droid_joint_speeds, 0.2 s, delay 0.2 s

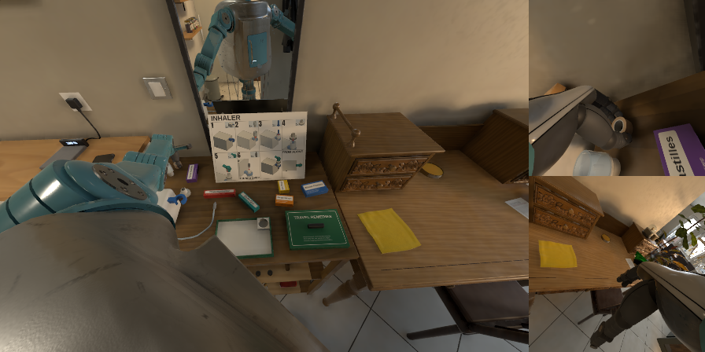R joints 26 59 -3 122 54 -91 28, 451 -370 289, 0 0 -100, 100 0 0, 96, tips 15 -12 123, 21 106 124, 4 106 125. L joints 25 49 33 26 10 -40 23, 295 811 22, -1 0 -100, -26 -97 0, 30, tips 16 -24 125, 21 -68 126, 4 -69 125. Torso joints 378. Base. Head 42 48. Camera 105 53 633, 50 45 -74, 67 -74 0

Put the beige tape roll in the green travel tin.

[-0.01, 0.00, 0.01, 0.00, 0.00, 0.00, 0.00, 0.00, 0.000, 0.000, 0.000, 0.000, 0.000, 0.000, 0.000, 0.000, 0.000, -0.37, -0.05, 0.16, 0.71, 0.08, -0.47, 0.10, 0.87, 0.003, -0.053, -0.016, 0.000, 0.032, -0.011, 0.000, 0.016, -0.008, 0.000, 0.000, 0.000, 0.00, 0.00, 0.00]
